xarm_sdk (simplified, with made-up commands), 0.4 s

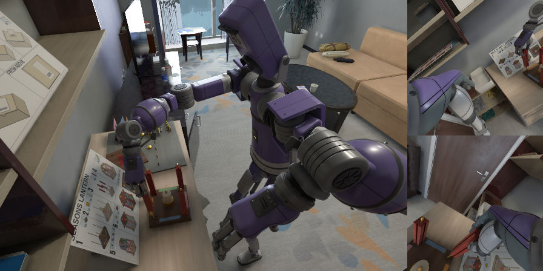R 542 153 243, -1 1 -100, 8 100 1, 17, tips 15 29 124, 24 61 126, 6 62 125, -10 43 55. L 299 500 463, 0 0 -100, -100 0 0, 96, tips 15 12 123, 21 -106 124, 4 -106 125, -13 -107 122. Base. Camera 414 689 893, -15 -76 -63, -97 23 -4
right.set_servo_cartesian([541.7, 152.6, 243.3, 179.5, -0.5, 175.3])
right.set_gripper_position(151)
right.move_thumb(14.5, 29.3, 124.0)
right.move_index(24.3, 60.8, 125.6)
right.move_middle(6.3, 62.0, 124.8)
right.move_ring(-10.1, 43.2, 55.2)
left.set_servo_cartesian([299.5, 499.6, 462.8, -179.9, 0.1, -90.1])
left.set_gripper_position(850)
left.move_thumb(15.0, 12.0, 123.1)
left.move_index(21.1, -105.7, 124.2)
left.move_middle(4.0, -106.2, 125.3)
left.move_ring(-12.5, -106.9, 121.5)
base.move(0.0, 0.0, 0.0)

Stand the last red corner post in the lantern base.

right.set_servo_cartesian([541.7, 151.9, 177.0, 179.5, -0.5, 175.8])
right.set_gripper_position(21)
right.move_thumb(20.1, 64.0, 109.1)
right.move_index(20.3, 40.2, 116.7)
right.move_middle(5.4, 47.1, 117.9)
right.move_ring(-10.0, 43.3, 55.1)
left.set_servo_cartesian([300.3, 500.0, 462.6, -179.9, 0.1, -90.1])
